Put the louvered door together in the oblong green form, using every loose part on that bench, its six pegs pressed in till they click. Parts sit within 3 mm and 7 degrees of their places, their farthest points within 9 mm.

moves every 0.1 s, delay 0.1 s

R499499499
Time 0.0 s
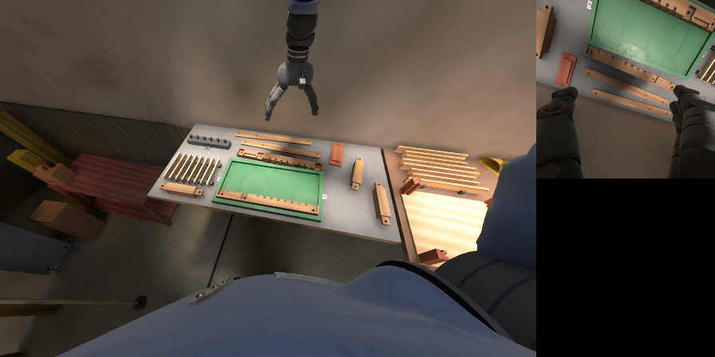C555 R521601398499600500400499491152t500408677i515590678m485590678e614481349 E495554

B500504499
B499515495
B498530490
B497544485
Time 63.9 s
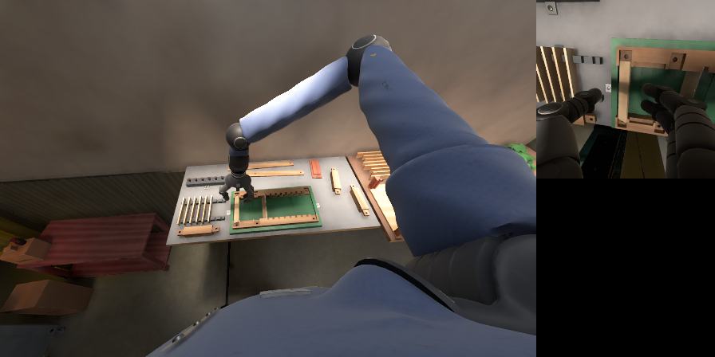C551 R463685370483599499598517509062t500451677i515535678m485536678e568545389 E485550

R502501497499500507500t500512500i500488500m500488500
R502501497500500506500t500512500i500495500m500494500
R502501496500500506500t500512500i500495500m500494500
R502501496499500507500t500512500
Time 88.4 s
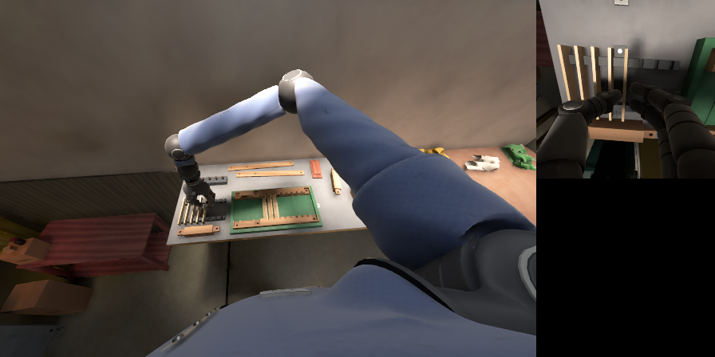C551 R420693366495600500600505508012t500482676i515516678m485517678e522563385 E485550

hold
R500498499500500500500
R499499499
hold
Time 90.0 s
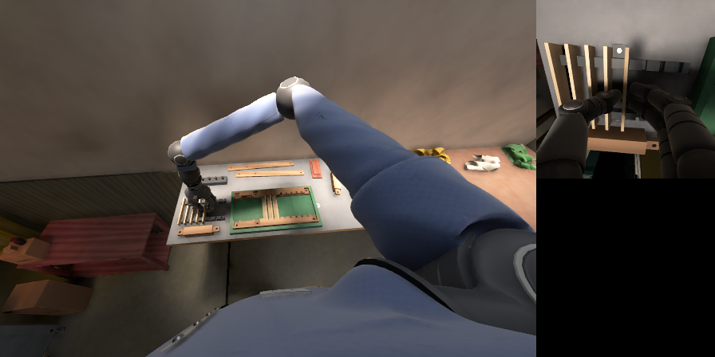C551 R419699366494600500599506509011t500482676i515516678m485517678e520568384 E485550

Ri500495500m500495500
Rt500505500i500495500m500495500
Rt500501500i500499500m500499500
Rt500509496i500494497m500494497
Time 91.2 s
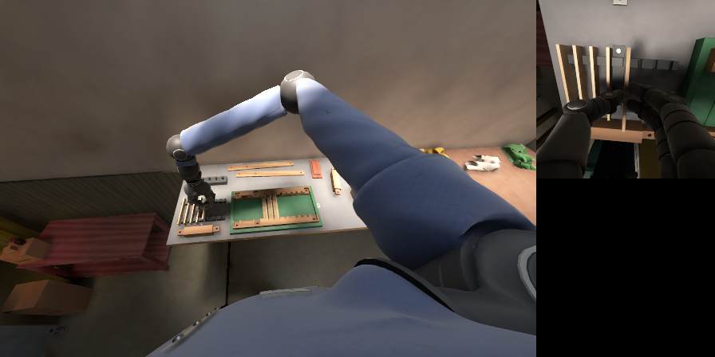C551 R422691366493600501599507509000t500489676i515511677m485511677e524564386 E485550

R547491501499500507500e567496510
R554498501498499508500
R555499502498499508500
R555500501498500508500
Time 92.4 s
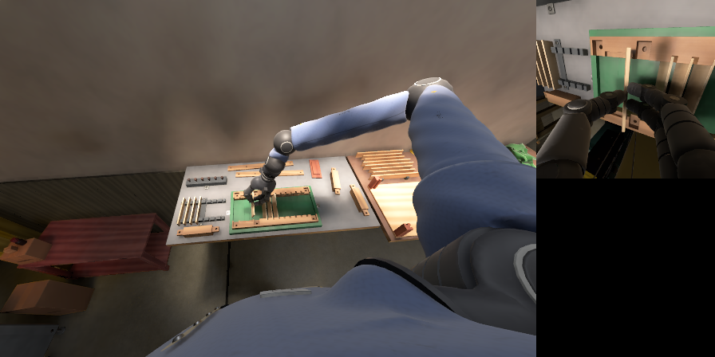C551 R485687368461592496592539509000t500489676i515511677m485511677e614565376 E485550

R554499501498499508500e571500454
R553499502498500508500e565500452
R553500501499500508500e560499450
R551501501499500508500e551499452
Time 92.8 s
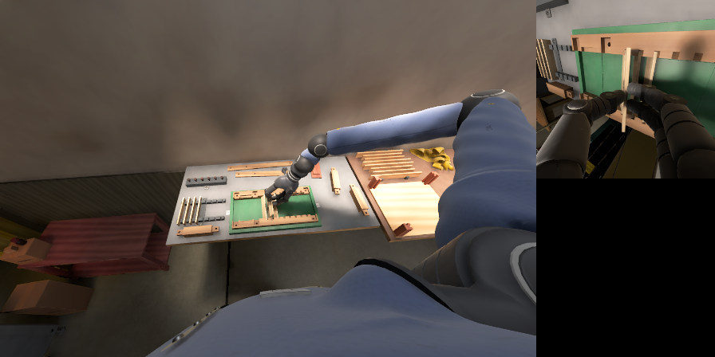C551 R507687370451587494586550508000t500489676i515511677m485511677e642565358 E485550

R546502501499500507500
R533507501499500505500
R518510500
R506508499
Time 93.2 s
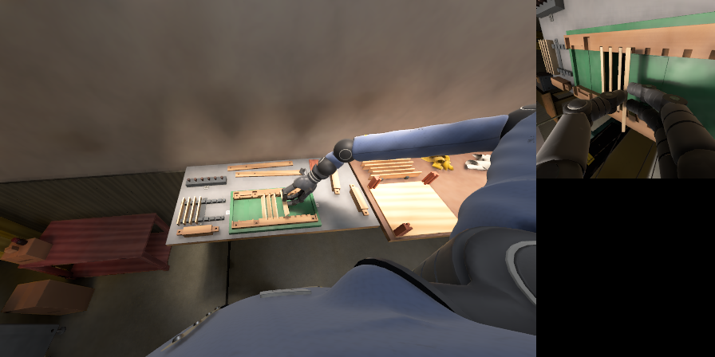C551 R523689371443582493582557508000t500489676i515511677m485511677e659564341 E485550

R500503500500500500500
hold
R499498498500500500500
hold
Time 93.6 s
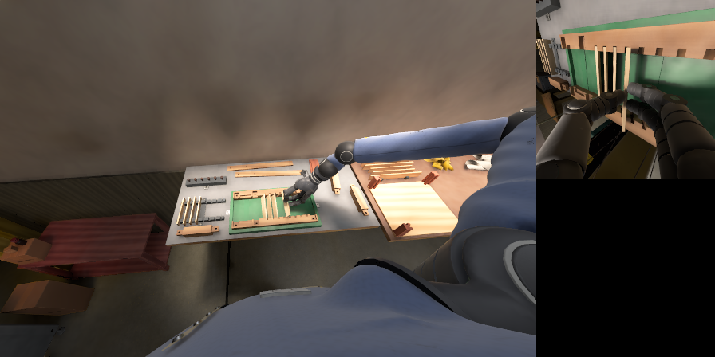C551 R525691370443582493582557508000t500489676i515511677m485511677e660565339 E485550

R498500499500500502500
R497502499500500504500
R497503499499500503500
R497502498
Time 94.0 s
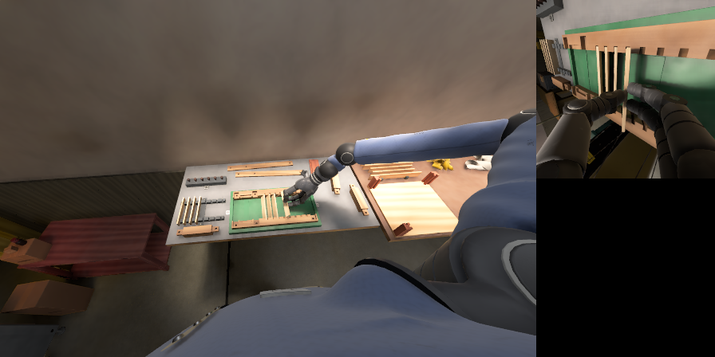C551 R524691370440580492580560507000t500489676i515511677m485511677e661566339 E485550

R496501499499500500500
R497501499499500500500
R498501501499500500500
R498501502
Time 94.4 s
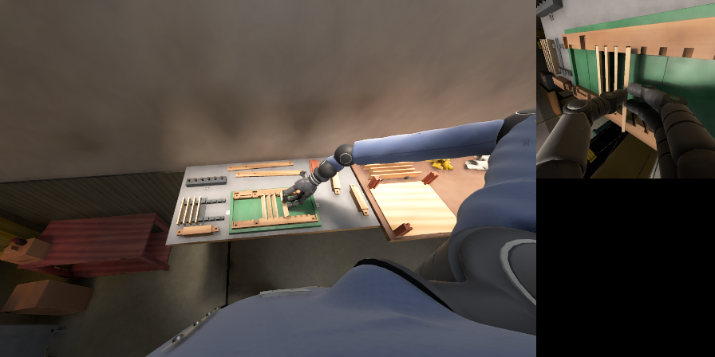C551 R523693370440579491579561506000t500489676i515511677m485511677e660567340 E485550

R498501501
R498501499501501500500
R498501498502501500500
R498501498503500500500
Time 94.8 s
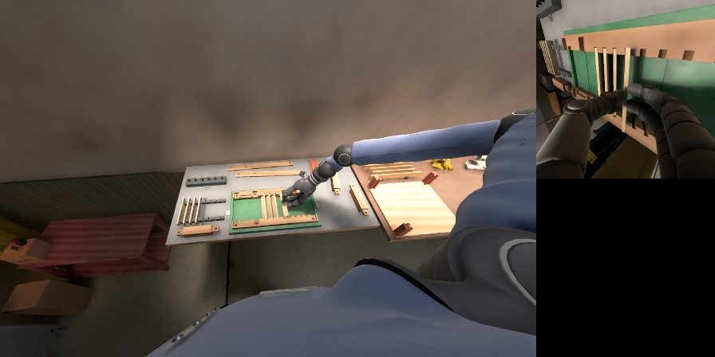C551 R523694371440579491579561506000t500489676i515511677m485511677e659568341 E485550

R498502498502500500500
R496502497
R495503497501501500500
R495503497
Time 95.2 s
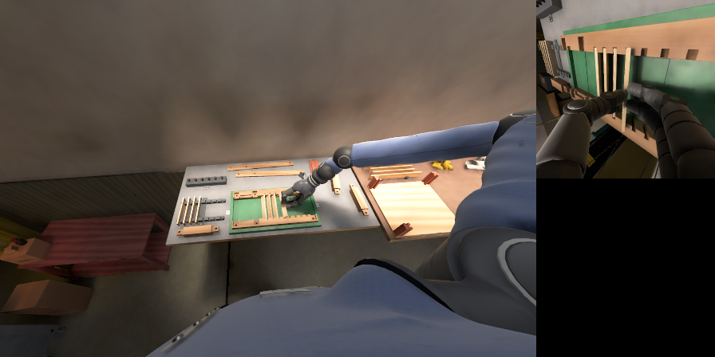C551 R522695371440580493579561507000t500489676i515511677m485511677e659568341 E485550

R496503498501501500500
R496503498
R495503498
R495503498501500500500
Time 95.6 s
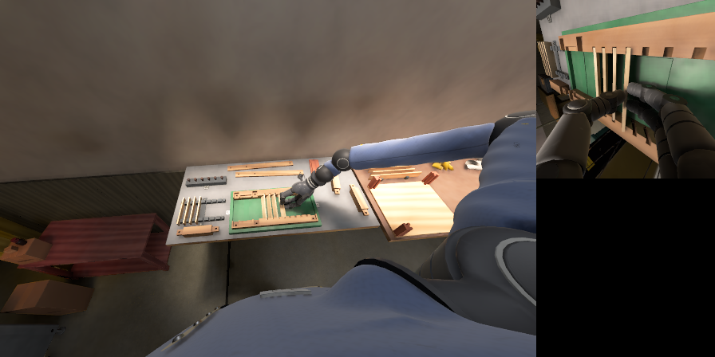C551 R520697370440580495579561507000t500489676i515511677m485511677e658570341 E485550

R495503498
R496503498501501500500
R496503499
R497502498
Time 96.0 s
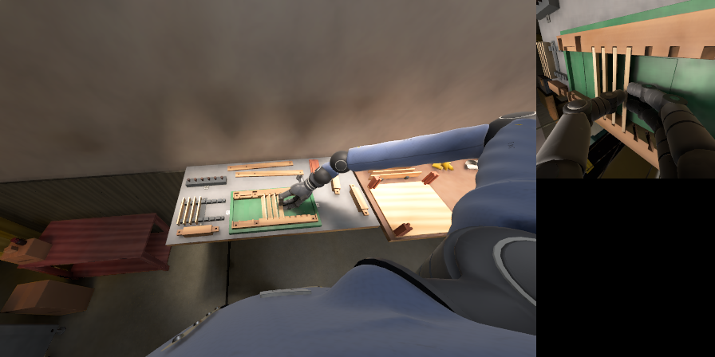C551 R518699370440580496579561507000t500489676i515511677m485511677e657571342 E485550

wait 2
Rt500512495i500490496m500491496
R499499499t500501500i500499500m500499500
Rt500499500i500501500m500501500
R499499499t500497500i500503500m500502500
R501497499t500497499i500503499m500503499e501495500
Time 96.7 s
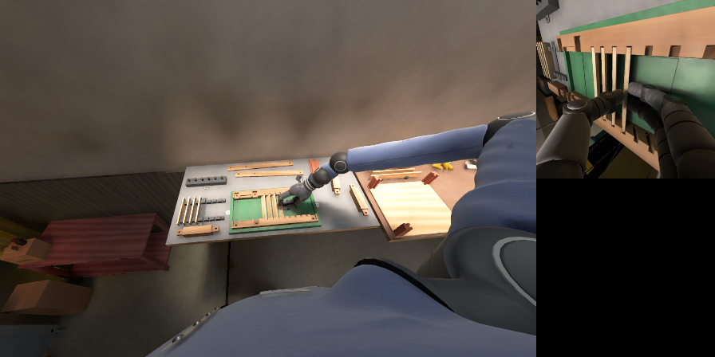C551 R518699370440580496579561507003t500487676i515512678m485513678e657572343 E485550

R503494499i500502500m500502500e504494497
R507488500m500502500
R510484500t500498501i500501501
R502477499500500498500i500501500
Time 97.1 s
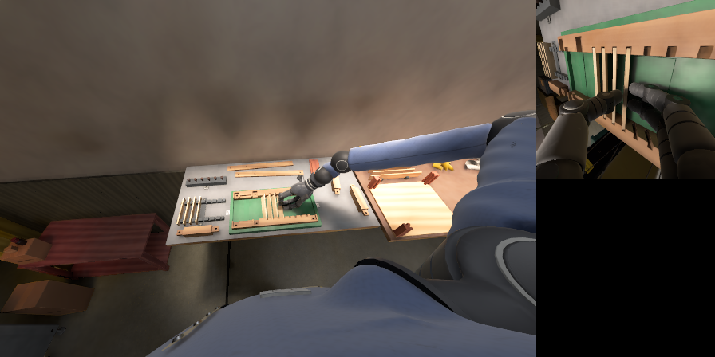C551 R520697370440580496579561507008t500484675i515515678m485515677e658570341 E485550

R489473498500500496500i500501500m500501500
R468480498500499494500t500499500
R451491497501499492500e459499543
R441498497501500491500e446501552
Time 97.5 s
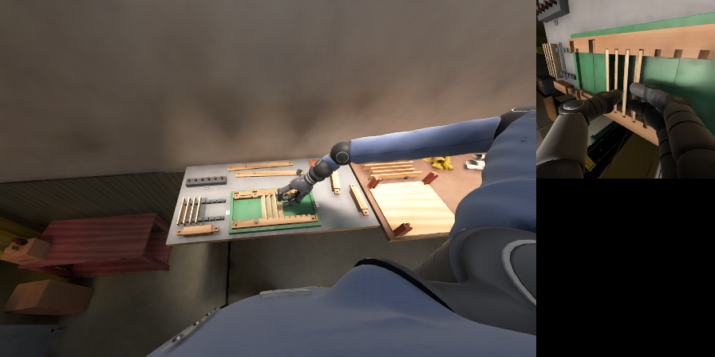C551 R516688371443582496582557507011t500483676i515516678m485516678e656567345 E485550

R441498497501500491500e441502550
R442498495501500492500e436501547
R444497496501500492500
R445497496501500492500e432504538
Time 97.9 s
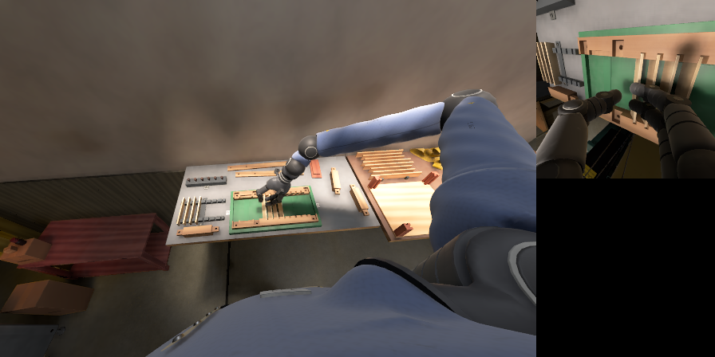C551 R493688369453588497588547508012t500482676i515516678m485516678e631567365 E485550

R445498496501500491500e430507534
R444498495501500491500e426504531
R444498496501500492500e423497527
R443498496501500492500e421494523
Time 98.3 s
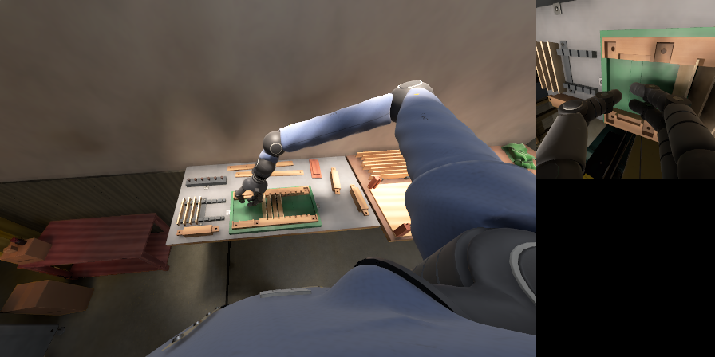C551 R470688368464593497593536508012t500482676i515516678m485516678e601568381 E485550

R444498496502500491500e420496518
R444497496502500491500e419495513
R443498496501500492500
R442498496501500492500
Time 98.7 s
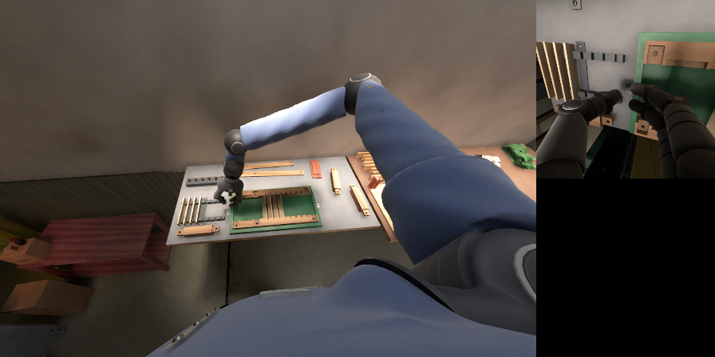C551 R448688367475597498596525509012t500482676i515516678m485516678e568566388 E485550

R442498496502500491500
R443499495502500491500
R444501495501501492500
R457505496501501494500
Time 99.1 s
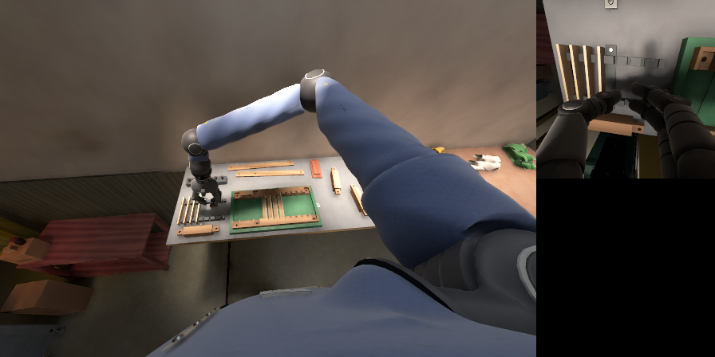C551 R424688366487599499599513509012t500482676i515516678m485516678e534564387 E485550

R475511498501500496500
R490511499
hold
R500500499501500500500
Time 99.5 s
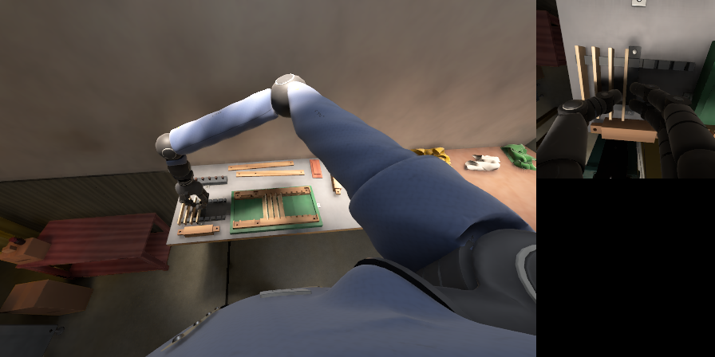C551 R413692365494600500599506509012t500482676i515516678m485516678e517566384 E485550

hold
hold
R499503499
R499508499
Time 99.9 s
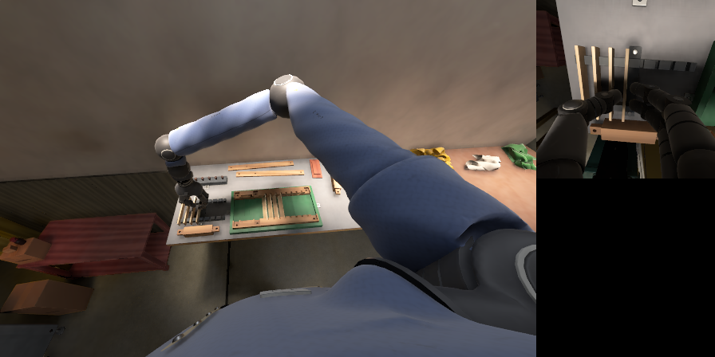C551 R412692365494600500599506509012t500482676i515516678m485516678e515566383 E485550

R499511498
R499510498
R499509498
R500507499
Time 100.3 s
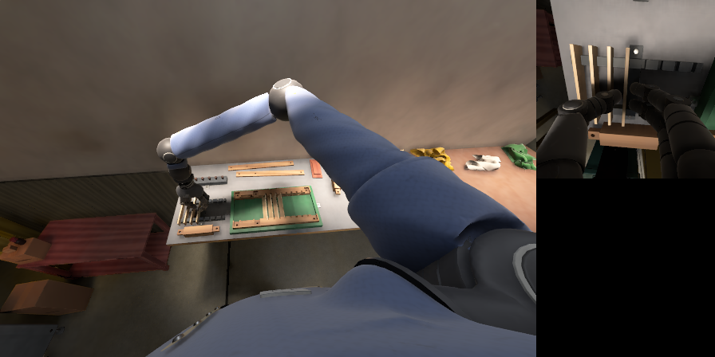C551 R412696365494600500599506509012t500482676i515516678m485516678e515569383 E485550

R500505499
hold
hold
hold
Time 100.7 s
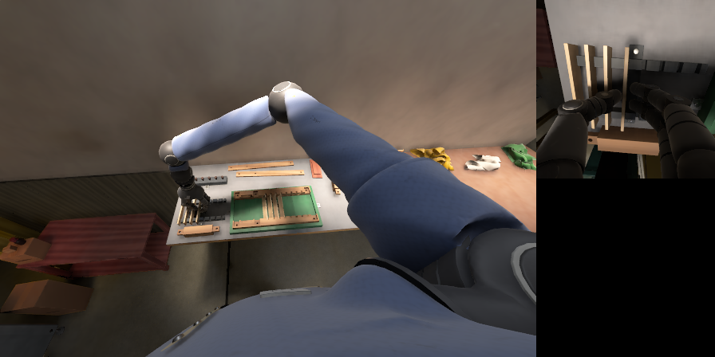C551 R412699365494600500599506509012t500482676i515516678m485516678e515570383 E485550

Rt500504500i500495500m500496500
hold
Rt500504500i500495500m500496500
Rt500504500i500495500m500496500
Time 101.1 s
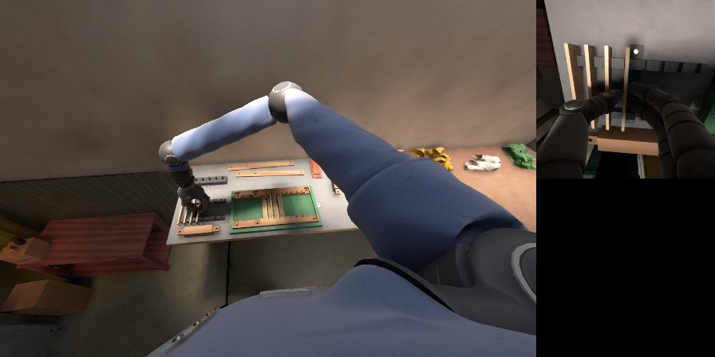C551 R412699365494600500599506509006t500485676i515513678m485514678e515570383 E485550

Rt500499500i500499500m500496500
Rt500501499i500499499m500501500
Rt500511495i500492496m500494497
Rt500520491i500485494m500488494
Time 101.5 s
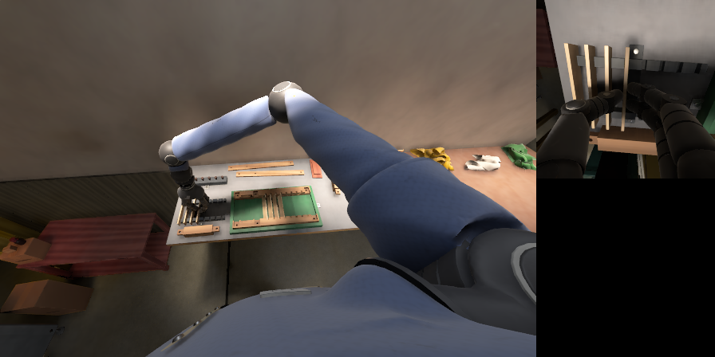C551 R412698365494600500599506509004t500485677i515511678m485511678e515570383 E485550

Rt500524488i500481492m500482492
Ri500481491
R499493499
R499482499
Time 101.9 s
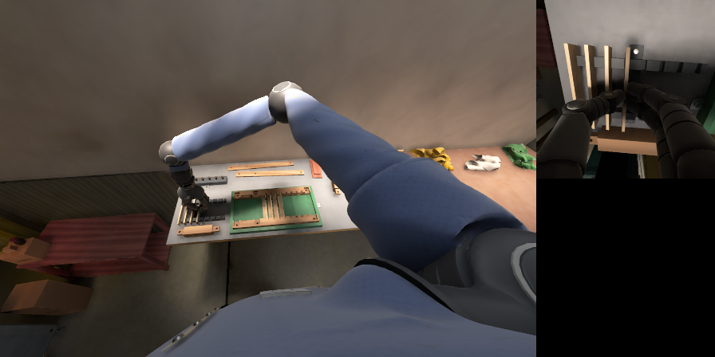C551 R412699365494600500599506509000t500488676i515510678m485511677e515570383 E485550

R504473499500500501500
R512470499500500502500e521480508
R527477500499500504500
R543486501499500505500
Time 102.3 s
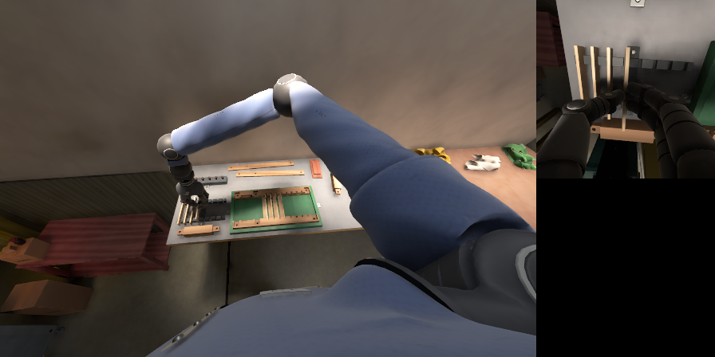C551 R415690365492600501599507509000t500488676i515510678m485511677e520564385 E485550

R554495502499500506500
R557499502498500507500
R556500502498499507500
R556500502499499507500
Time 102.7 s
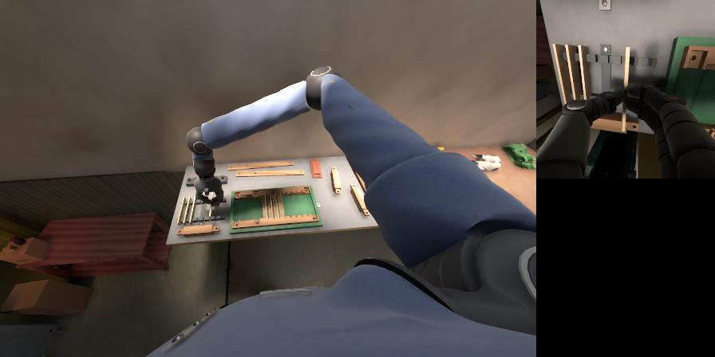C551 R434686366484599499598516509000t500488676i515510678m485511677e546563389 E485550

R554500501499500507500e580504494
R555500501498500507500e581503489
R554499501498500507500e580504484
R555500501499500507500e581505479
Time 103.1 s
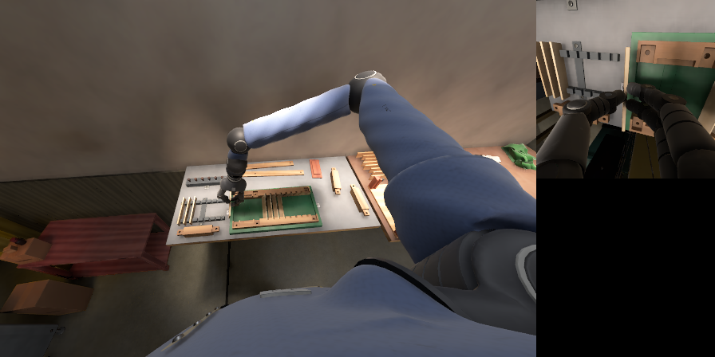C551 R457686367473596498596527509000t500488676i515510678m485511677e579565387 E485550

R556500502499500507500
R556500502498499507500
R555499502498499507500
R554499501499500507500e574500460
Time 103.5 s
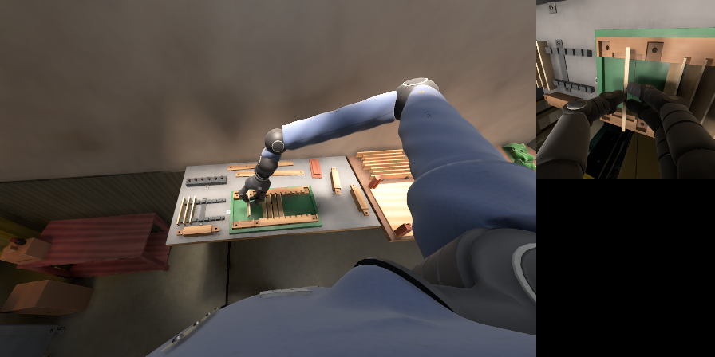C551 R480686368464593496593536509000t500488676i515510678m485511677e611566377 E485550

R555500501499500507500e571499456
R554500501498500507500e565498454
R555500502498500507500e562497451
R555499502499500508500e557495449
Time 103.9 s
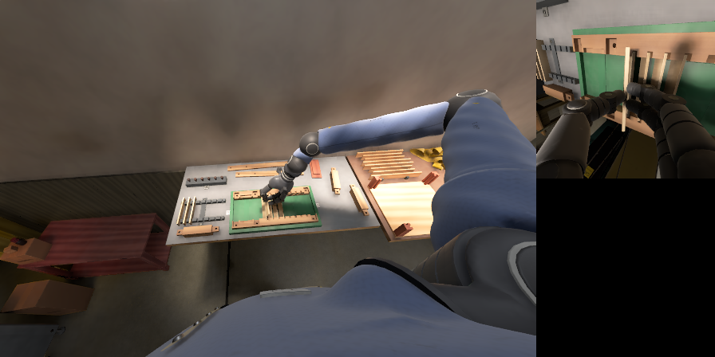C551 R503687369455589495589546508000t500488676i515510678m485511677e640567360 E485550

R553500501499500507500
R551501501499500507500
R540505501499499505500
R525510501499500503500
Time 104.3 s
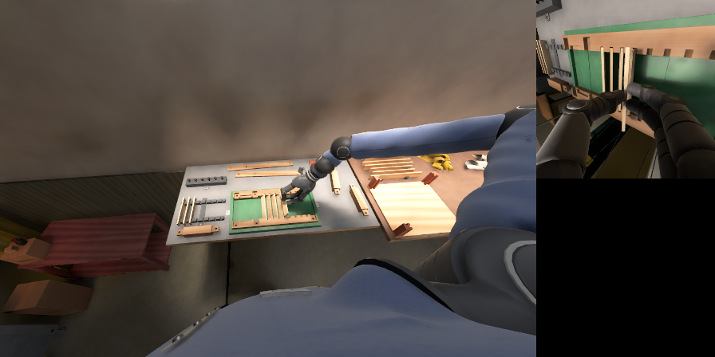C551 R525687370446584493583555507000t500488676i515510678m485511677e660565339 E485550

R509510500
R502505499500500500500
hold
hold
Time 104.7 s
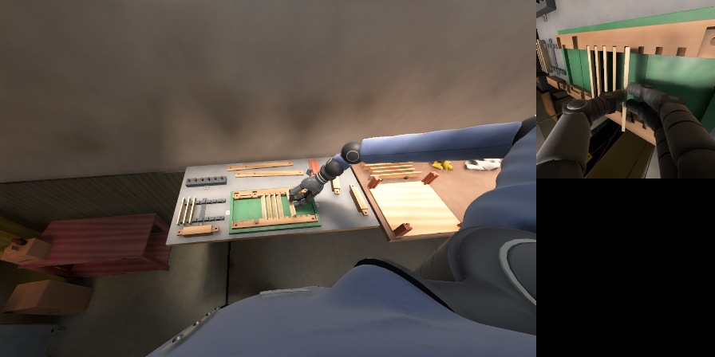C551 R531691371443582492582557507000t500488676i515510678m485511677e664566334 E485550

hold
R500499499
R499500499500500501500
R498501499499500503500
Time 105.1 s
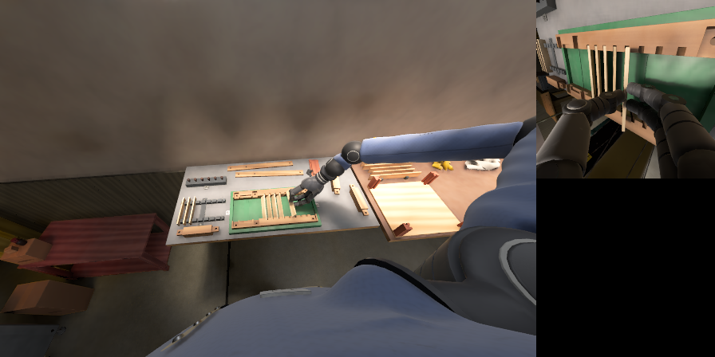C551 R532691371443582493582557507000t500488676i515510678m485511677e665566334 E485550

R497502498499501504500
R498503498499501503500
R498502498499500502500
R498501499
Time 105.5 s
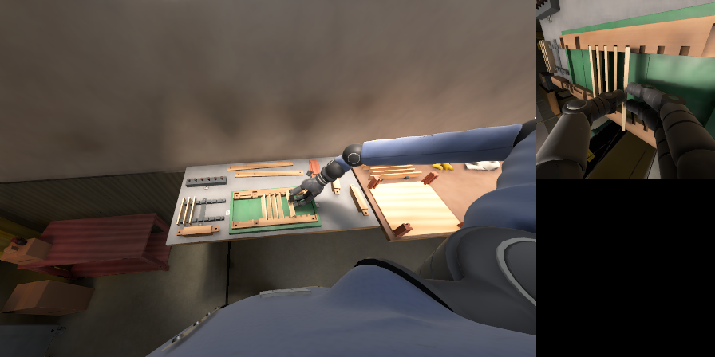C551 R531692371440579492579561506000t500488676i515510678m485511677e665567333 E485550

R497501500499500500500
R497501502
R497501502
R498501500
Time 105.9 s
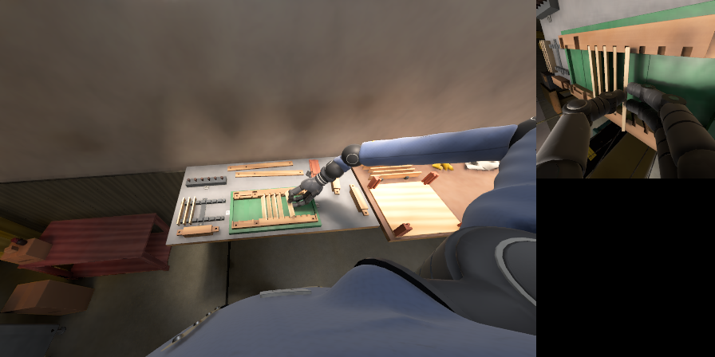C551 R530693371439579491579561505000t500488676i515510678m485511677e664568335 E485550

R498501499501501500500
R498501498502501500500
R498501497
R497502497502500500500
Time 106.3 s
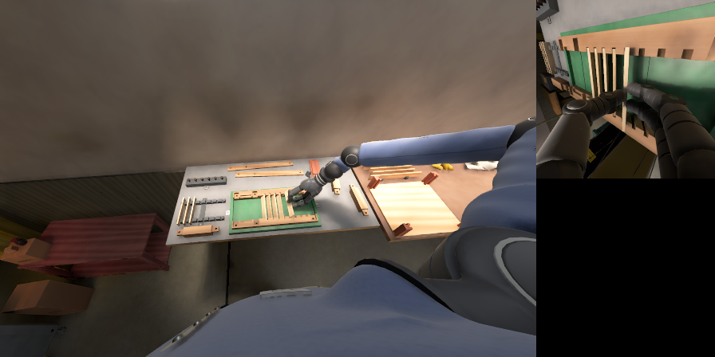C551 R530694372439579492579561506000t500488676i515510678m485511677e664568335 E485550

R496503497
R496503497
R495503498501501500500
R495503498
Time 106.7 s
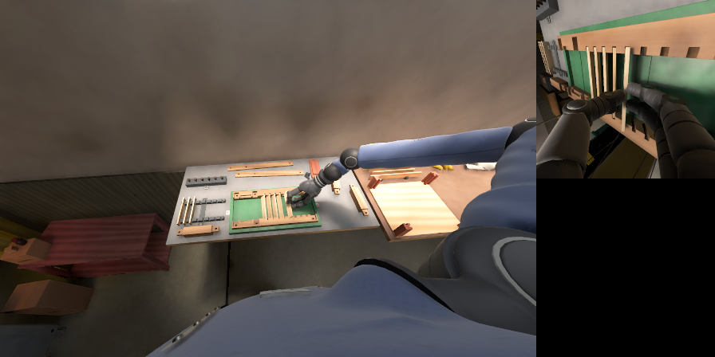C551 R529696371439579493579561506000t500488676i515510678m485511677e663569335 E485550

R496503498
R496503498501501500500
R495503498
R495503498
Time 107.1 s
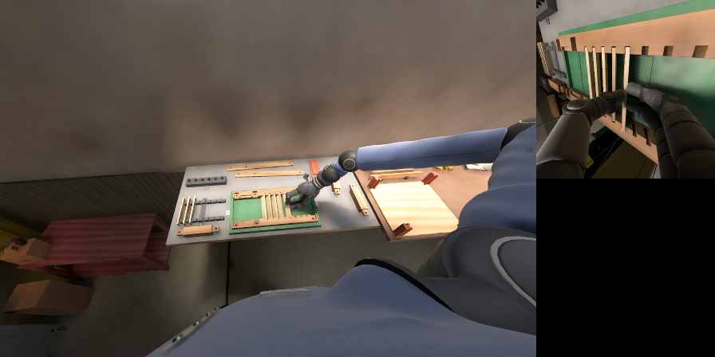C551 R527698371439579495579561506000t500488676i515510678m485511677e663570336 E485550

R496503499e497500504
R496503499
R496502499
hold
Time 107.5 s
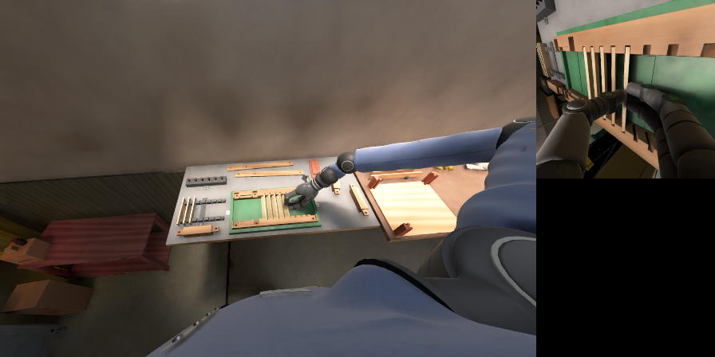C551 R525699371439579495579561506000t500488676i515510678m485511677e661571338 E485550

R499499499
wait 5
R499498498t500512495i500490496m500490496
R500498498t500501500i500499500m500499500
Rt500499500i500501500m500501500
